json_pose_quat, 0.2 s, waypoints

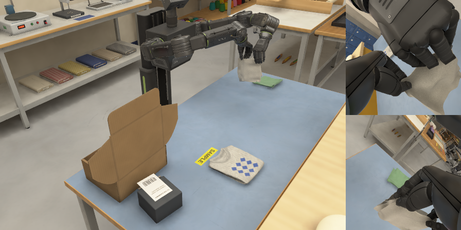R 483 71 237, 0 0 -100, 1 100 0, 0, tips 10 31 105, 21 37 104, 3 42 107, -11 39 102, -23 40 92. L 572 70 237, 6 0 -100, 0 100 0, 0, tips 13 -32 104, 14 -44 106, 2 -40 106, -11 -38 102, -23 -40 92. Base. Camera 1206 -1331 882, -56 63 -55, 77 64 -4
{"right": {"position": [0.483, 0.071, 0.237], "rotation": [0.001, -0.004, -1.000, -0.001], "gripper": 0.000, "thumb": [0.010, 0.031, 0.105], "index": [0.021, 0.037, 0.104], "middle": [0.003, 0.042, 0.107], "ring": [-0.011, 0.039, 0.102], "little": [-0.023, 0.040, 0.092]}, "left": {"position": [0.572, 0.070, 0.237], "rotation": [0.030, -0.001, 1.000, 0.000], "gripper": 0.000, "thumb": [0.013, -0.032, 0.104], "index": [0.014, -0.044, 0.106], "middle": [0.002, -0.040, 0.106], "ring": [-0.011, -0.038, 0.102], "little": [-0.023, -0.040, 0.092]}, "base": [0.000, 0.000, 0.000]}

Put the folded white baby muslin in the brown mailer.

{"right": {"position": [0.465, 0.075, 0.267], "rotation": [0.003, -0.004, -1.000, -0.001], "thumb": [0.014, 0.053, 0.096], "index": [0.016, 0.030, 0.100], "middle": [0.004, 0.034, 0.103]}, "left": {"position": [0.554, 0.073, 0.267], "rotation": [0.051, -0.001, 0.999, -0.001], "thumb": [0.015, -0.052, 0.096], "index": [0.016, -0.030, 0.100], "middle": [0.004, -0.033, 0.102], "little": [-0.023, -0.041, 0.092]}}
